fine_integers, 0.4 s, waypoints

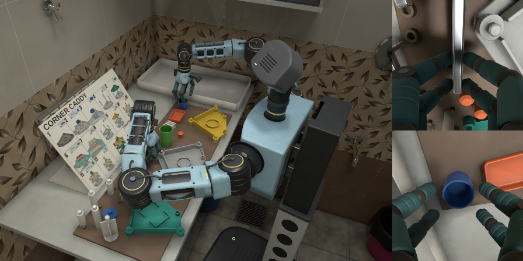R 555 -252 85, 0 0 -100, 0 100 0, 46, tips 19 -31 131, 19 31 131, -19 31 131, -19 -31 131. L 456 155 54, 0 0 -100, -98 -21 0, 8, tips 19 12 131, 19 -12 131, -19 -12 131, -19 12 131. Base. Camera -134 835 904, 38 -68 -63, -85 -52 4
55508,-25240,8463,0,-31397,12,4644,1857,-3119,13069,1857,3145,13090,-1857,3146,13090,-1857,-3144,13090,45593,15473,5422,-24439,19701,-62,811,1857,1235,13102,1857,-1197,13130,-1857,-1207,13134,-1857,1214,13135,0,0,0

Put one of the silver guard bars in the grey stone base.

55535,-25252,8445,1,-31398,8,4679,1857,-3141,13071,1857,3156,13083,-1857,3156,13083,-1857,-3154,13083,45536,15479,6045,-24442,19708,-70,0,1857,239,12632,1857,250,12407,-1857,231,12415,-1857,-225,12415,-1,-7,2
